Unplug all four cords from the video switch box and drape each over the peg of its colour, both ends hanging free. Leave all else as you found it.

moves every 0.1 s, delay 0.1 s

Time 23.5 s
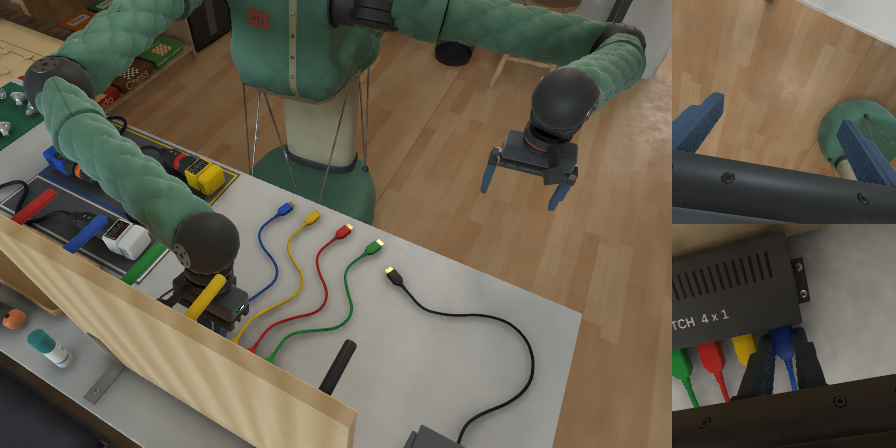C552 R449681332488597477411500546019e368629437 L583656392500600500406500534110e654638489

R506502514
R506505514502500499500
R503505508
hold
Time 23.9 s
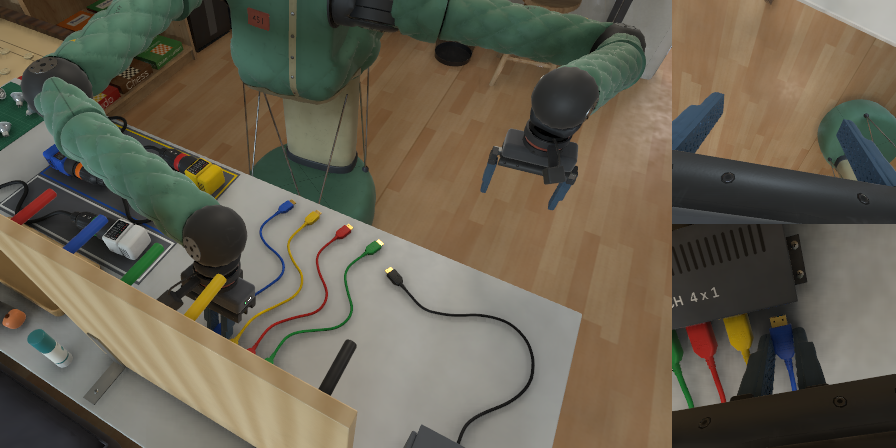C552 R451682336488597477411500546019e367630437 L583656392500600500406500534110e654639489

hold
R499498501
R499498502500500500510
R499498502500500500507
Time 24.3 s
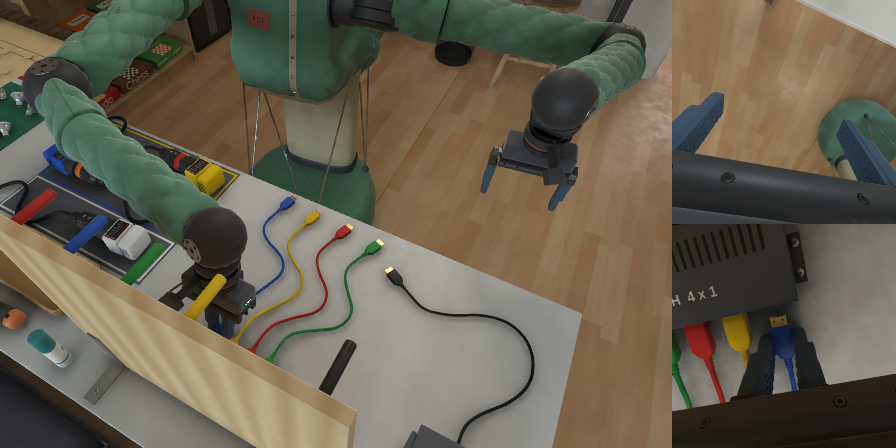C552 R451683336488597478411500546019e367630437 L583656392500600500406500534110e654638489

R500498501 L500498502
hold
R500497501
R499491501
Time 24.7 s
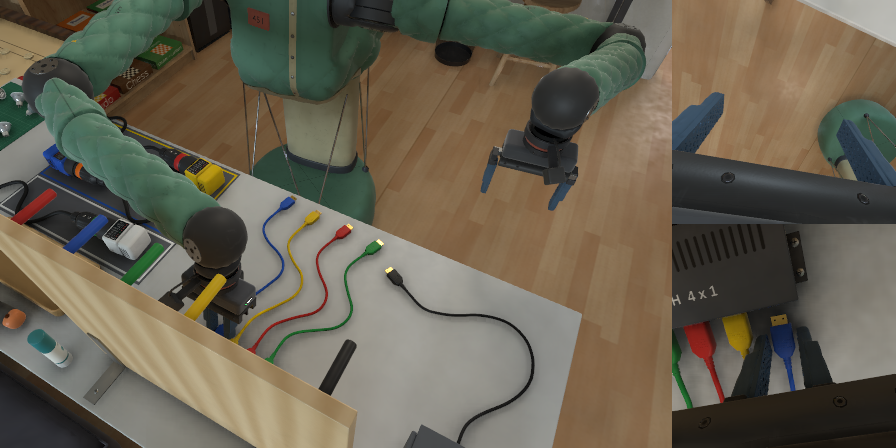C552 R451683336488597478411500546026e367630437 L583656392500600500406500534110e654639489

R500484501499500500500
R504479497
R509478492
R513487487
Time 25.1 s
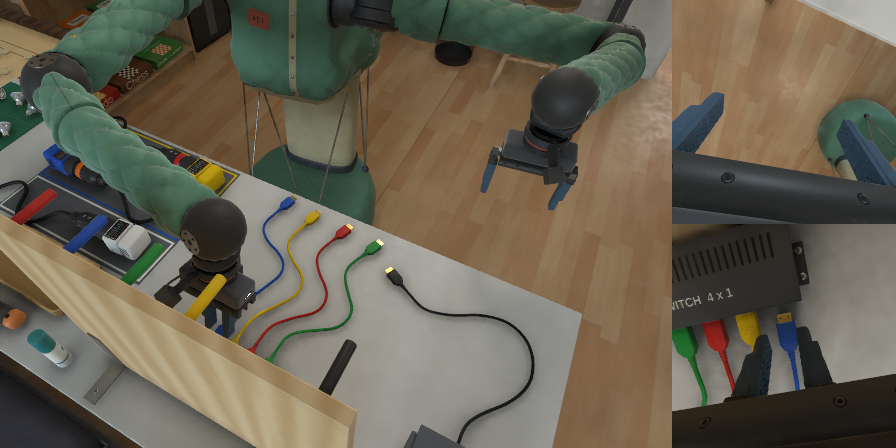C552 R452676334488597477411500546026e368627437 L583656392500600500406500534110e654639489

R514499485
R508508488
R502511494
R498511497e510513497
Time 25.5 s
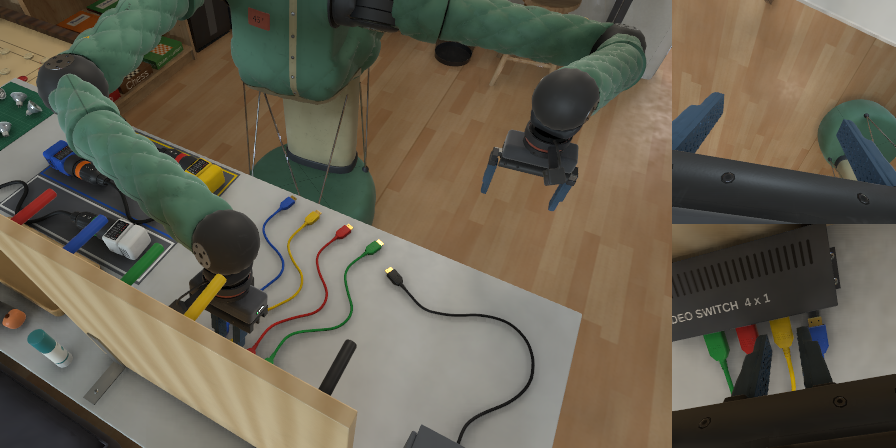C552 R457676329488597477411500546026e376626434 L583657392500600500406500534110e654639489

R498508499e509513498
R499505500
hold
hold
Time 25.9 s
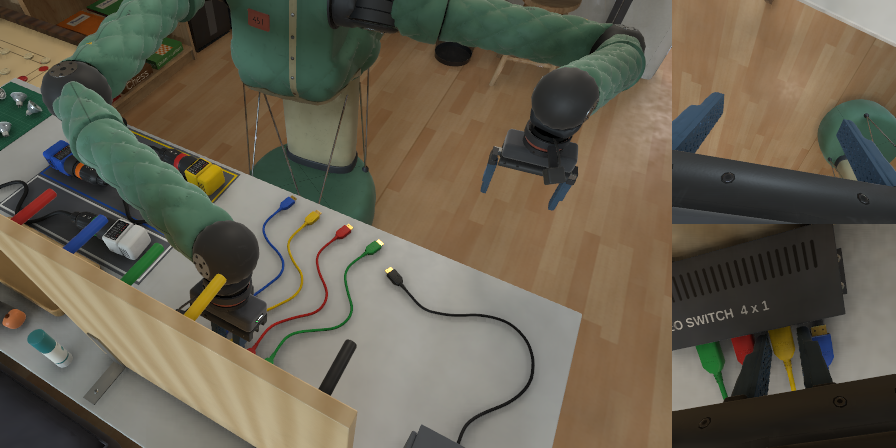C552 R457681328488597477411500546026e377630434 L583656392500600500406500534110e654639489

hold
R499498502500500500474
hold
R500498501
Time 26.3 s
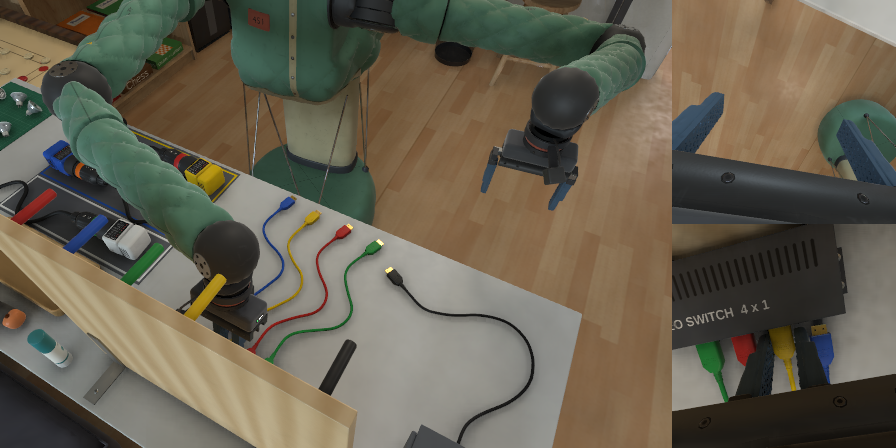C552 R457681328488597477411500546019e377630434 L583656392500600500406500534110e654639489

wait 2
R501498504
R503499507
R504499511
R506500513
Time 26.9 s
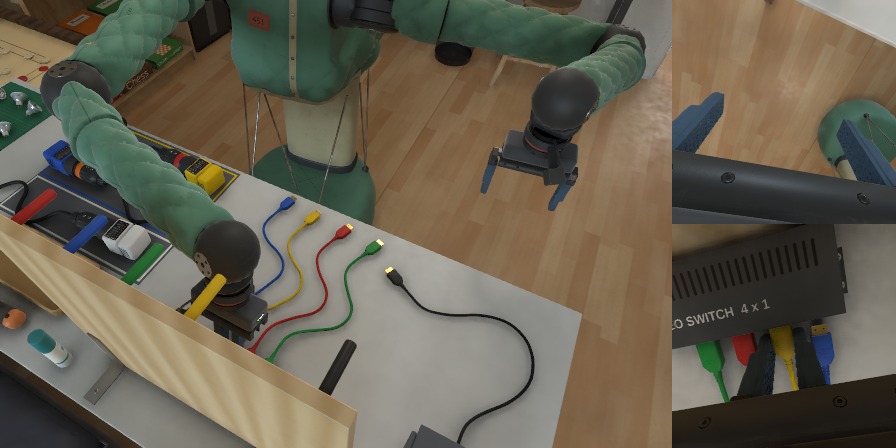C552 R457681328488596476411500546019e376629434 L583657392500600500406500534110e654639489

R505502512
R503504508 L499498501
R500503503
L499499500
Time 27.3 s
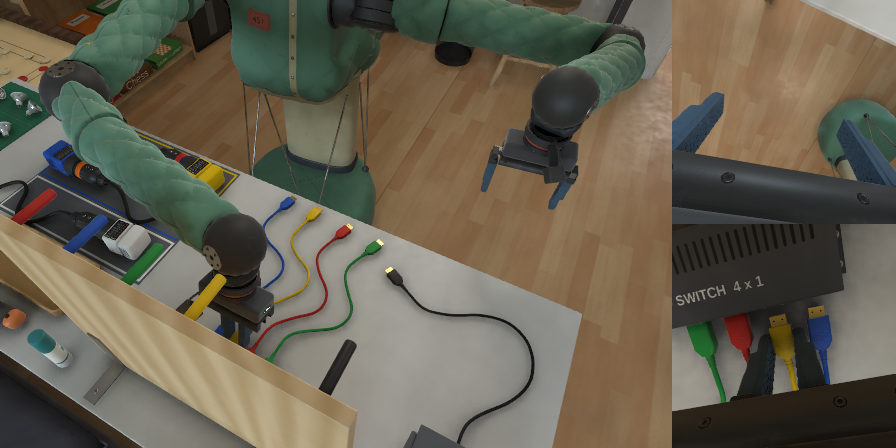C552 R459681332488597477411500546019e376630435 L583656392500600500406500534110e654639489

R499499501
hold
hold
hold
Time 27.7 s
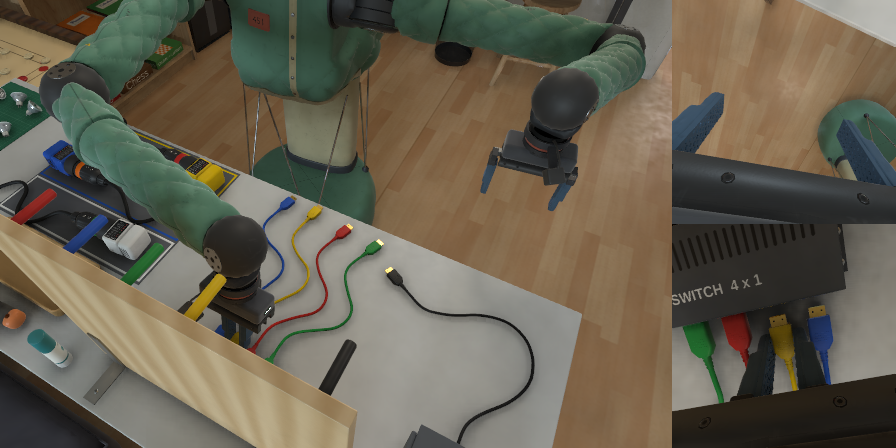C552 R459683332488597477411500546019e376631435 L583656392500600500406500534110e654639489

R500498501
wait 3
R500498501500500500510
R500498501500500500507
hold
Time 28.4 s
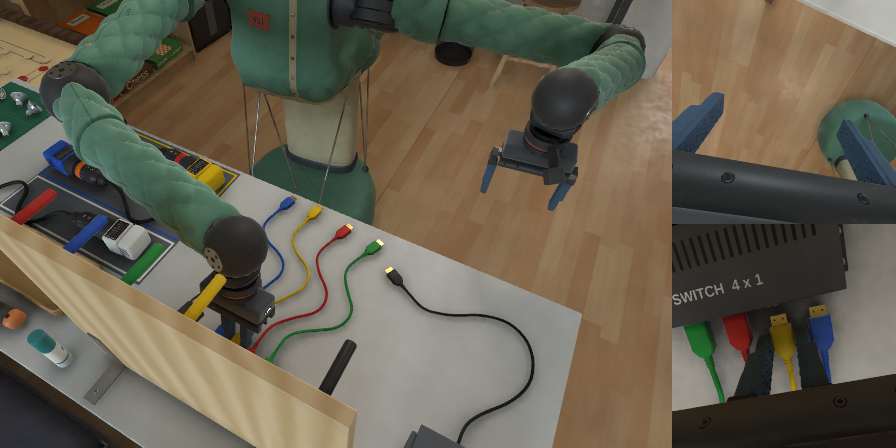C552 R459682332488597477411500546029e376630435 L583656392500600500406500534110e654639489

hold
R499494502
R499488502
R502482499
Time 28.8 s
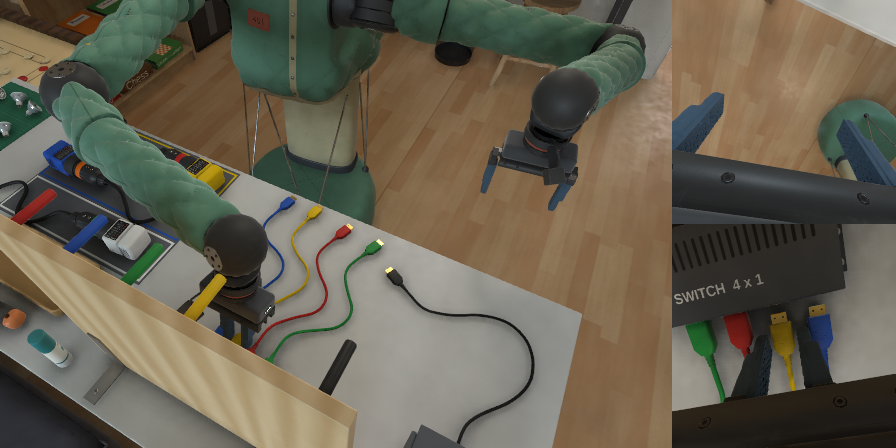C552 R459681332488597477411500546026e376630435 L583657392500600500406500534110e654639489

R507477494
R512481489
R515493485
R511504486
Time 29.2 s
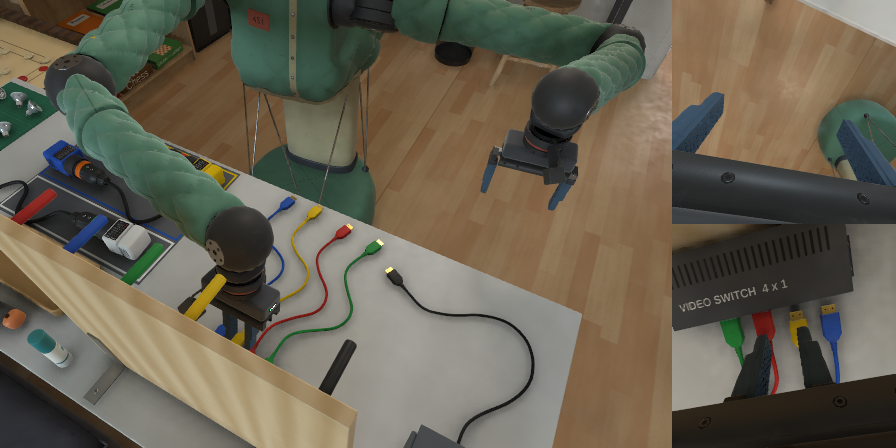C552 R463674328488597477411500546026e381626433 L583656392500600500406500534110e654639489

R504511491
R499512496
R497510499
R498507500
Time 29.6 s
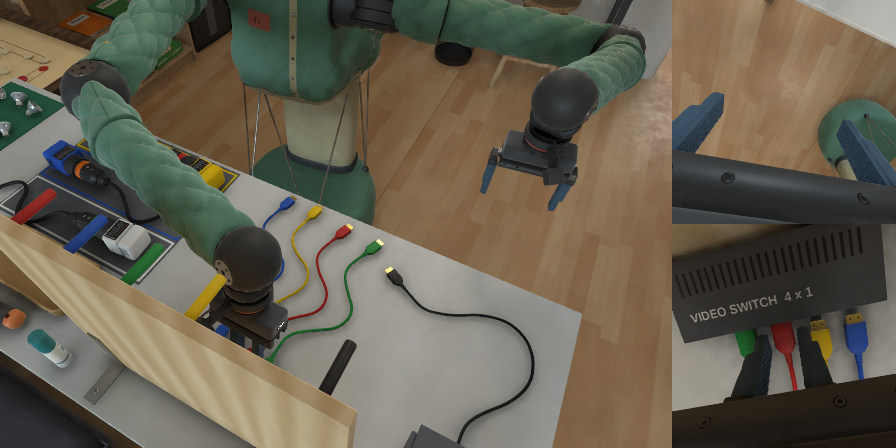C552 R465679324488597477411500546026e387628432 L583656392500600500406500534110e654639489

hold
hold
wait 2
R499498501
R500498501499500500474
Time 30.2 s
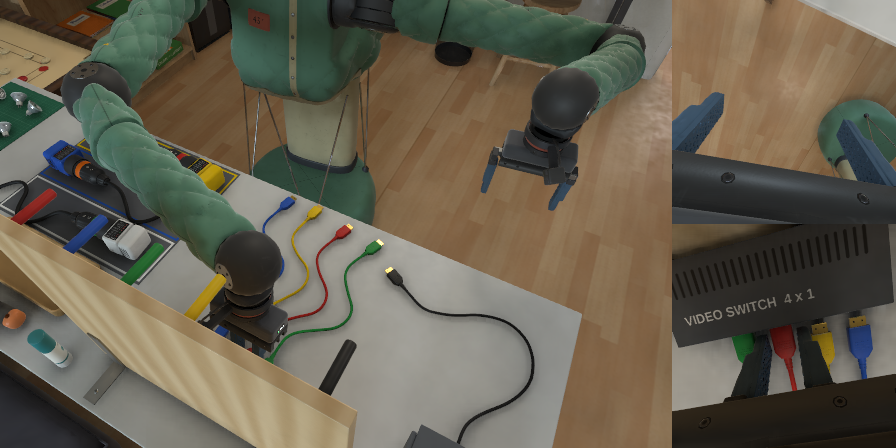C552 R465681324488597477411500546026e387629432 L583656392500600500406500534110e654639489

hold
hold
hold
R500498502
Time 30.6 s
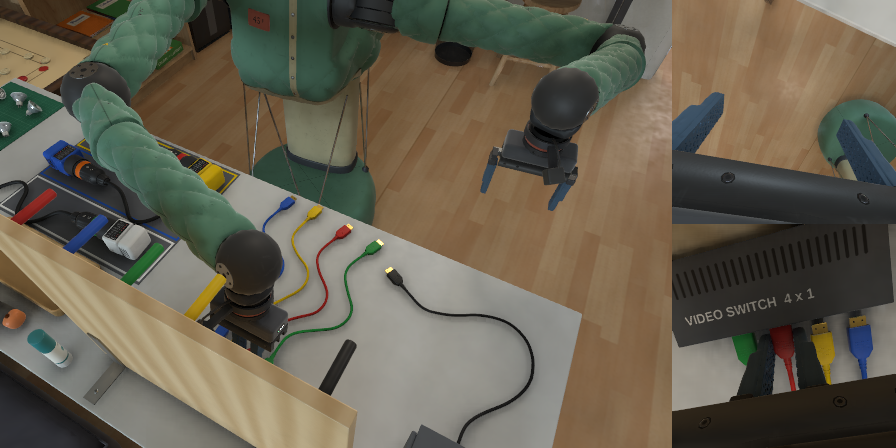C552 R465681324488596477411500546019e387629432 L583656392500600500406500534110e654639489

R502498506
R504499511
R506502513
R506504514
R504504510
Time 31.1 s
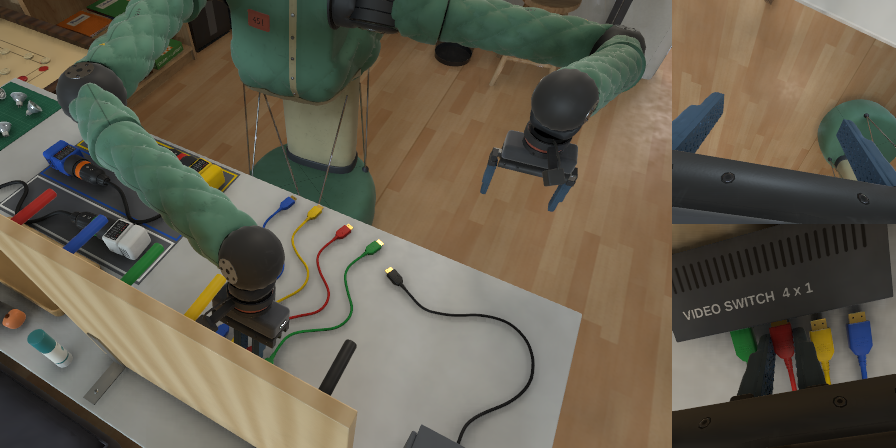C552 R466681325488596475411501546019e385629432 L583657392500600500406500534110e654639489

L499498500
hold
R500499501
hold
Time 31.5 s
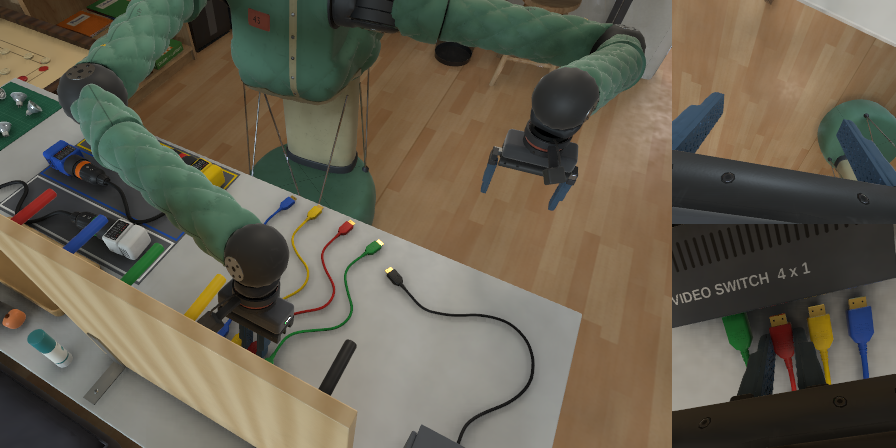C552 R467682328488596477411500546019e385630433 L583656392500600500406500534110e654639489

R500498502500500500510 L500498502
R499498501500500500507
R499498501
hold
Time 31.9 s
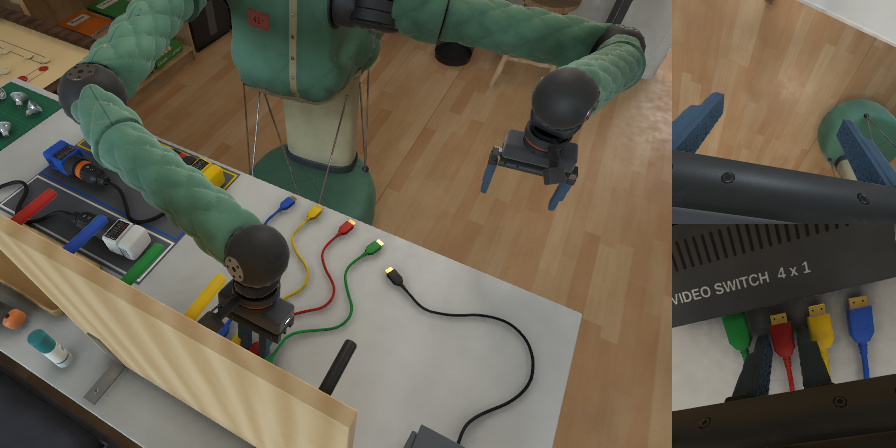C552 R467683328488597477411500546029e385630432 L583656392500600500406500534110e654639489

R499497501
R500491501
R501484501
R504479497
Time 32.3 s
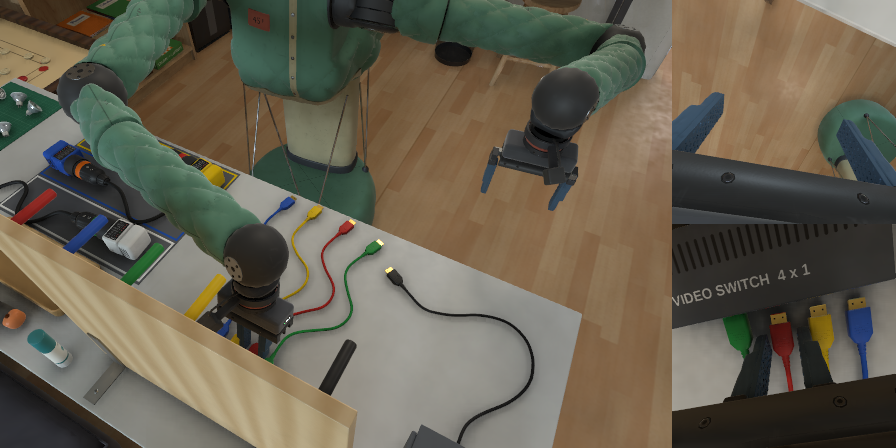C552 R467681328488597477411500546026e385629432 L583656392500600500406500534110e654639489

R508479492
R513487487
R514498485
R508508489
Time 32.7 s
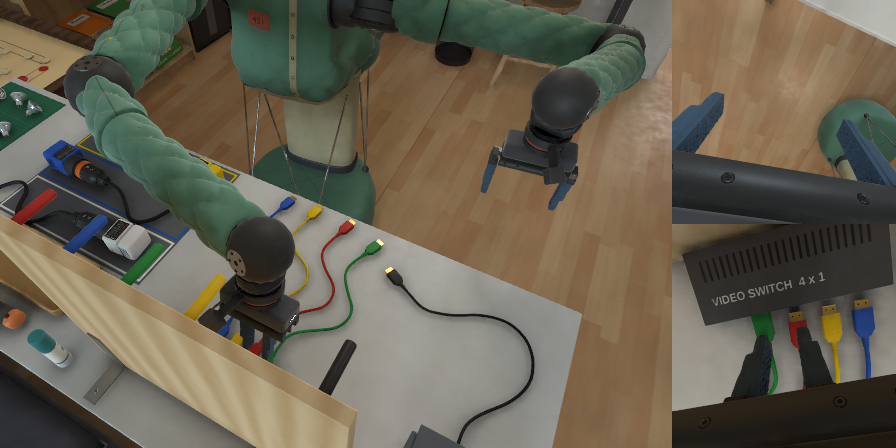C552 R470674324488597477411500546026e392625431 L583656392500600500406500534110e654639489

R502512494
R498511498
R498508499
R498504500 L499498501
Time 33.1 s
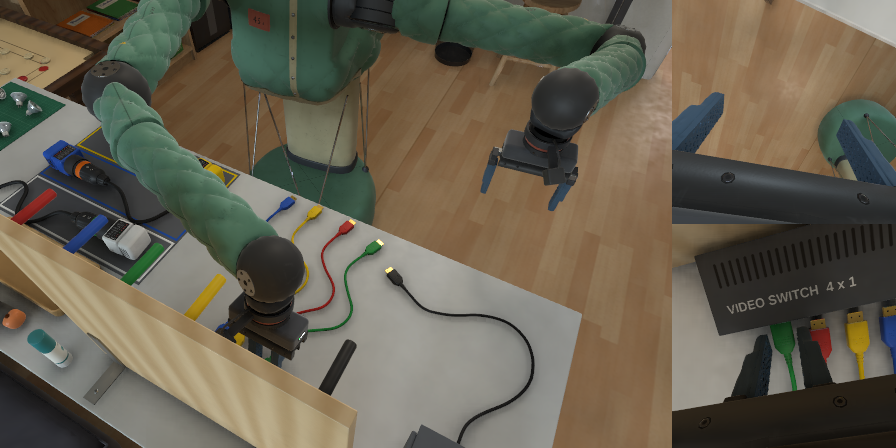C552 R473679320488597477411500546026e398627431 L583656392500600500406500534110e654639489

hold
hold
hold
L500498502
R500498501
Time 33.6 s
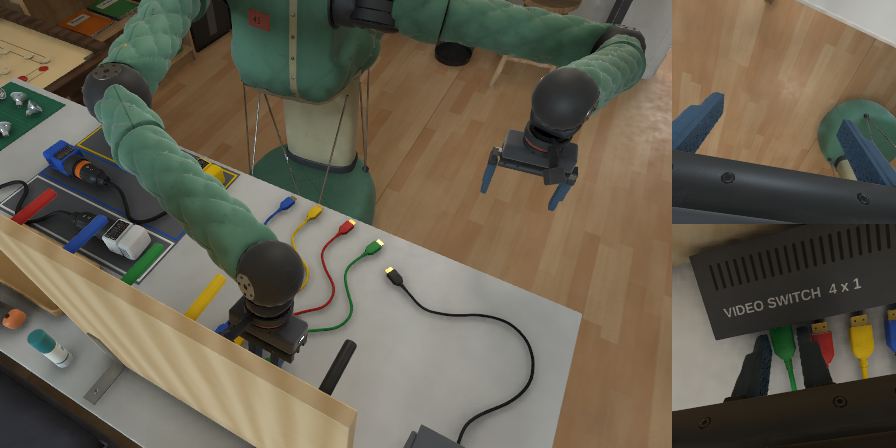C552 R472681320488597477411500546026e398628431 L583656392500600500406500534110e654639489

R500498501500500500474 L499498501
hold
hold
hold
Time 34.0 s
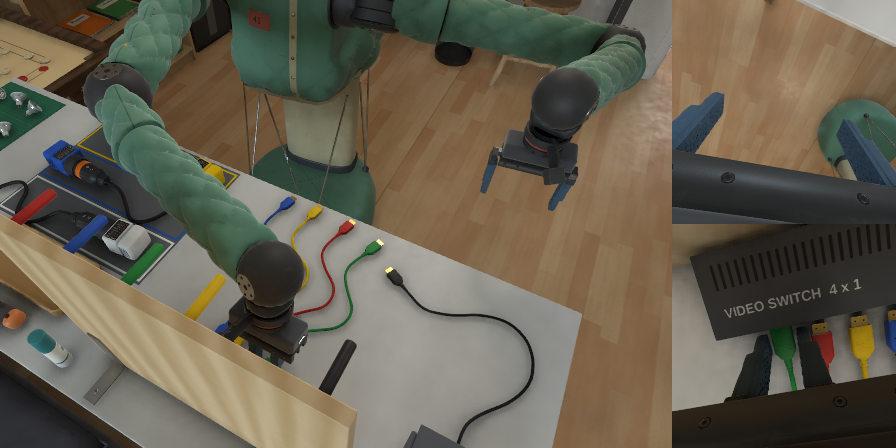C552 R472681320488597477411500546020e398628431 L583656392500600500406500534110e654639489

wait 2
R501498504
R503498509
R505500513
R506503515
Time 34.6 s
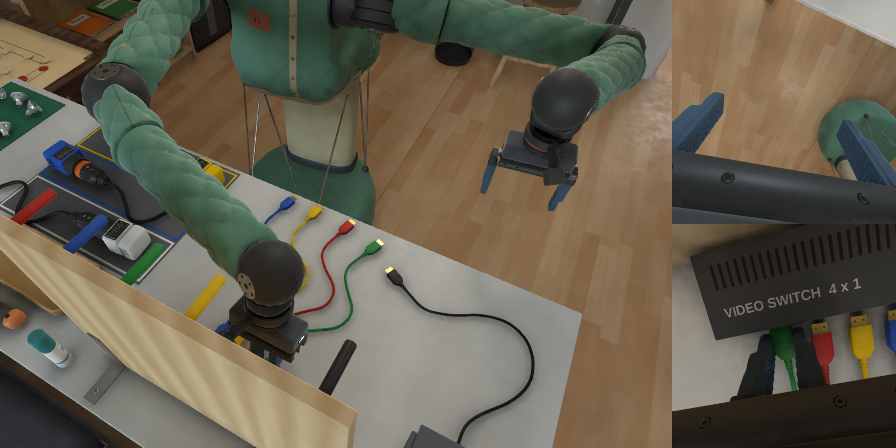C552 R472681320488596476411500546019e397628431 L583657391500600500406500534110e654639489

R505505513
hold
hold
R499498500
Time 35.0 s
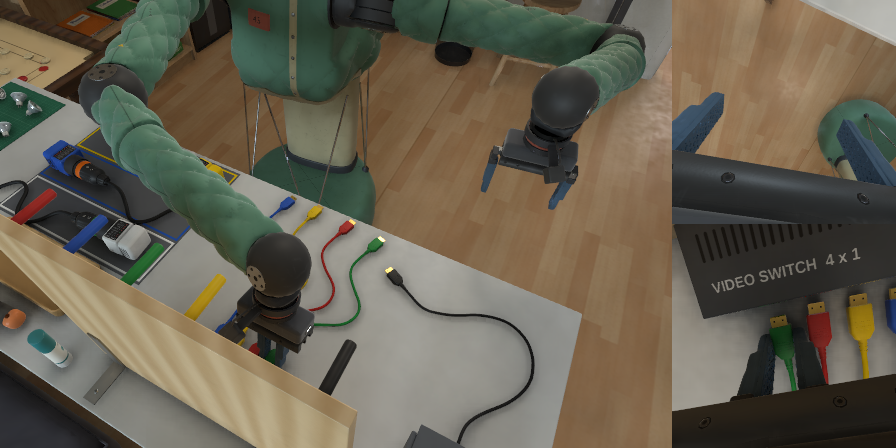C552 R474682324488596477411500546019e395629431 L583656392500600500406500534110e654639489

L499498501
hold
R500498502
R500499502500500500510
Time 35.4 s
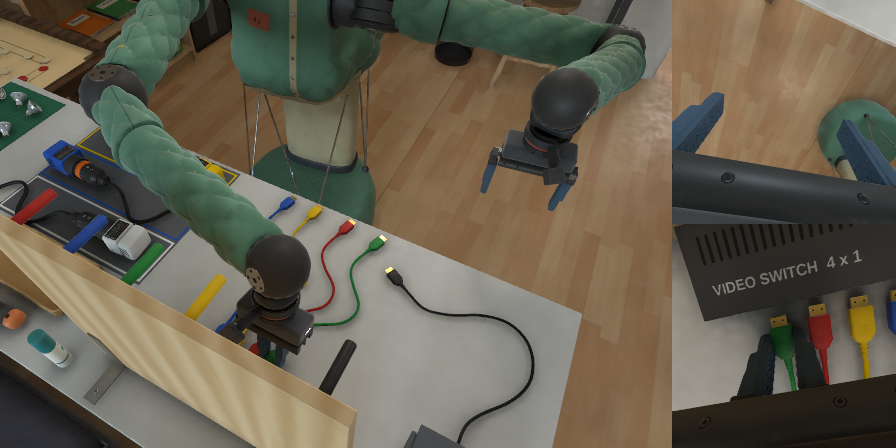C552 R474682324488597477411500546019e396629431 L583656392500600500406500534110e654639489

R499499501500500500507
R499498501
hold
R500493502
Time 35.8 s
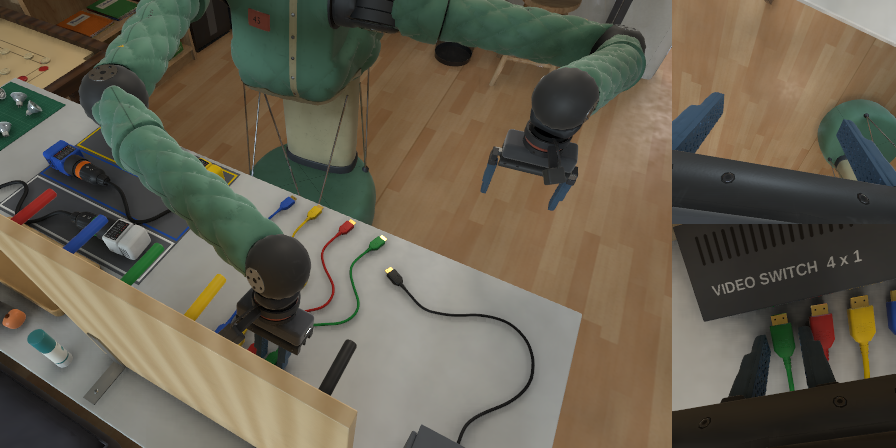C552 R474683324488597477411500546028e396629431 L583656392500600500406500534110e654639489

R500485502e510500499
R500478509501498500500e504498500
R500477521503493499500
R500481532505489499500
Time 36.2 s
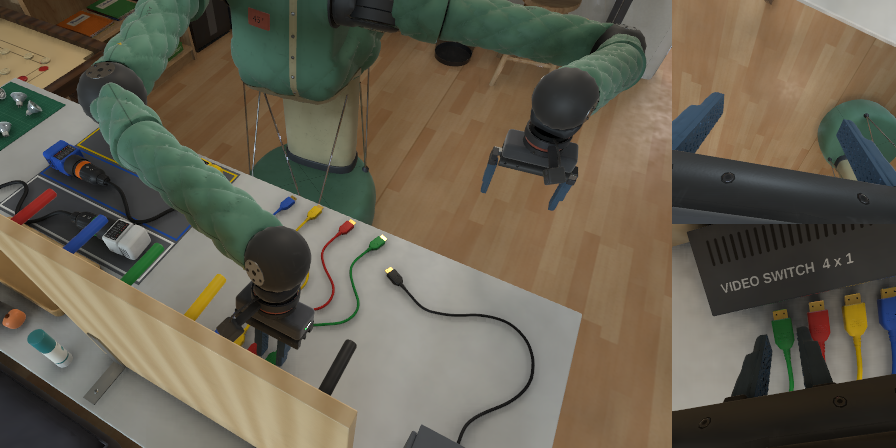C552 R475679324488597477411500546026e395627431 L583656392500600500406500534110e654638489

R501491539506486499500
R502497544507483499500
R501499545508483498500
R501499544508483498500
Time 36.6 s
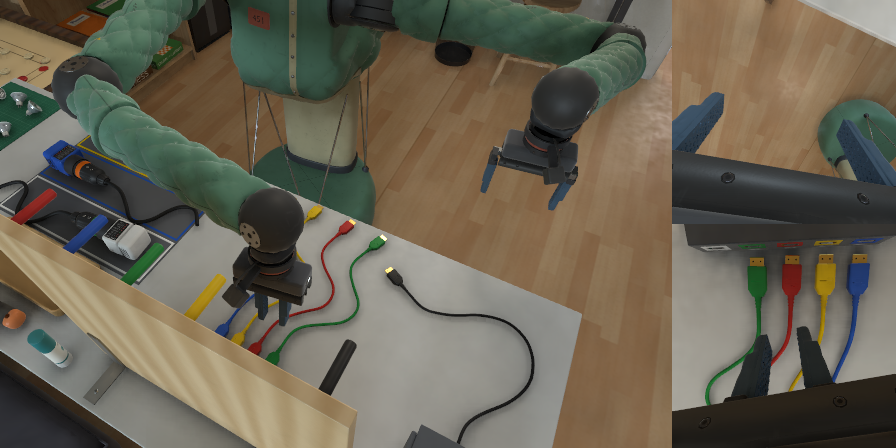C552 R475673341493598483403498526026e382626433 L583656392500600500406500534110e654638489

R501500545508483499500
R501500545508483499500
R501500546508483498500
R501506539506486498500
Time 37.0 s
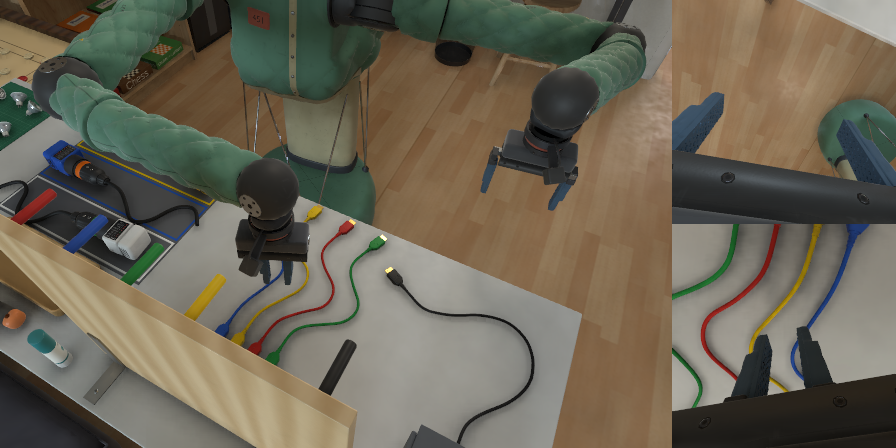C552 R475673359498600493400498500026e372629436 L583656392500600500406500534110e654638489

R500517527505490499500
R501522516503494500500
R500518507
R499510502
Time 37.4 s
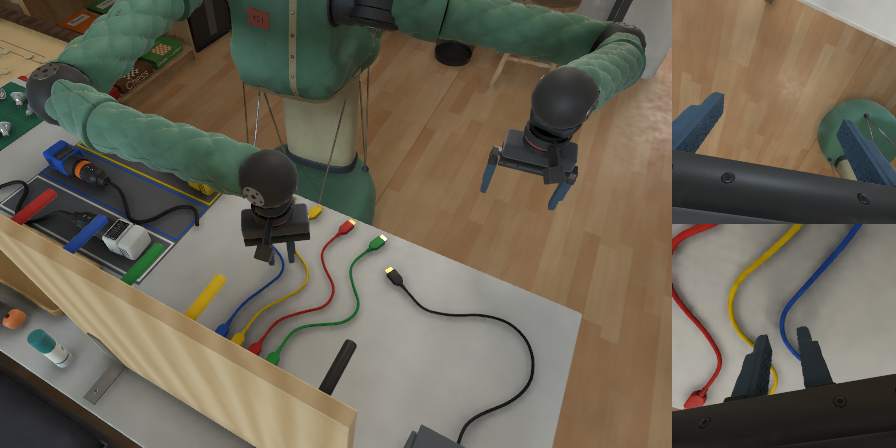C552 R475680371500600499401500485026e367634437 L583656392500600500406500534110e654638489

R499505501
R500502501
hold
hold
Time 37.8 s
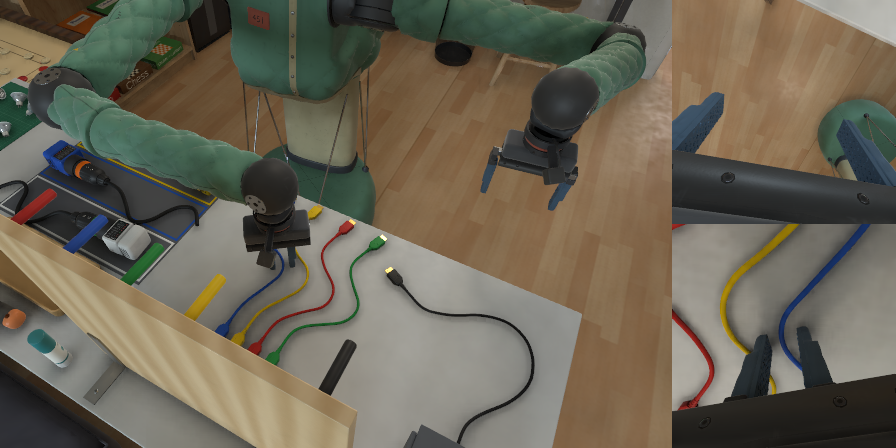C552 R475683372500600500401500484026e367636437 L583656392500600500406500534110e654638489

hold
R499499502500500500474
hold
hold
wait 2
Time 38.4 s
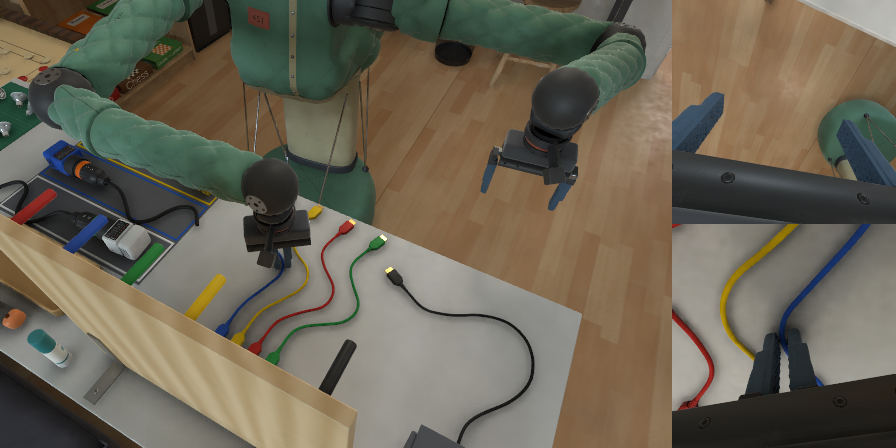C552 R475684372500600500401500484004e367636437 L583656392500600500406500534110e654638489

hold
R499495501500502500500
R498489500500505500500e504502499
R496480500499509499500
